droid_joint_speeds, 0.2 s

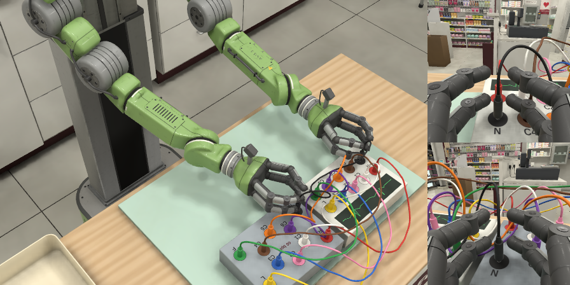R joints -15 -3 39 38 -4 16 86, 717 -31 112, 97 25 -3, 25 -97 1, 18, tips 19 -17 147, 18 17 147, -18 17 147, -18 -17 146. L joints 0 -4 29 54 0 11 85, 719 195 112, 100 0 -3, 0 -100 1, 18, tips 18 17 146, 18 -17 146, -18 -17 146, -18 17 147. Torso joints 812. Base. Camera 1128 -628 1082, -50 44 -75, 67 75 -1

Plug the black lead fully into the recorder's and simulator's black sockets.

[0.01, -0.02, 0.05, 0.02, -0.02, -0.10, 0.08, 0.86, 0.000, 0.000, 0.000, 0.000, 0.000, 0.000, 0.000, 0.000, 0.000, 0.000, 0.000, 0.000, 0.01, -0.01, 0.03, 0.02, 0.03, -0.09, -0.01, 0.85, 0.000, 0.000, 0.000, 0.000, 0.000, 0.000, 0.000, 0.000, 0.000, 0.000, 0.000, 0.000, 0.000, 0.000, 0.000, 0.00]
